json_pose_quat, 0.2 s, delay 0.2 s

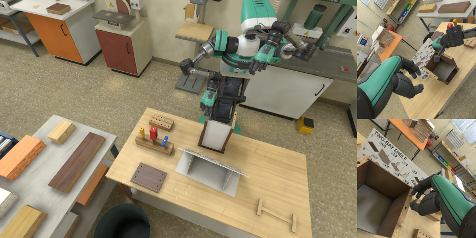R 578 -248 347, 11 -3 -99, 97 -20 11, 16, tips 15 32 125, 24 63 126, 6 62 125, -10 41 66, -22 39 59. L 467 -43 606, 0 6 -100, -83 56 4, 22, tips 15 -28 124, 24 -66 126, 7 -65 125, -10 -40 66, -21 -39 59. Base. Camera 1305 -361 1209, -60 -6 -80, -13 99 3
{"right": {"position": [0.578, -0.248, 0.347], "rotation": [0.046, 0.773, 0.632, 0.032], "gripper": 0.016, "thumb": [0.015, 0.032, 0.125], "index": [0.024, 0.063, 0.126], "middle": [0.006, 0.062, 0.125], "ring": [-0.010, 0.041, 0.066], "little": [-0.022, 0.039, 0.059]}, "left": {"position": [0.467, -0.043, 0.606], "rotation": [0.012, -0.468, 0.883, 0.027], "gripper": 0.022, "thumb": [0.015, -0.028, 0.124], "index": [0.024, -0.066, 0.126], "middle": [0.007, -0.065, 0.125], "ring": [-0.010, -0.040, 0.066], "little": [-0.021, -0.039, 0.059]}, "base": [0.000, 0.000, 0.000]}

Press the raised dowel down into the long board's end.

{"right": {"position": [0.578, -0.249, 0.332], "rotation": [0.031, 0.773, 0.634, 0.007], "gripper": 0.017, "index": [0.024, 0.065, 0.127], "little": [-0.021, 0.039, 0.059]}, "left": {"position": [0.472, -0.044, 0.614], "rotation": [0.010, -0.468, 0.883, 0.028], "little": [-0.022, -0.039, 0.059]}}
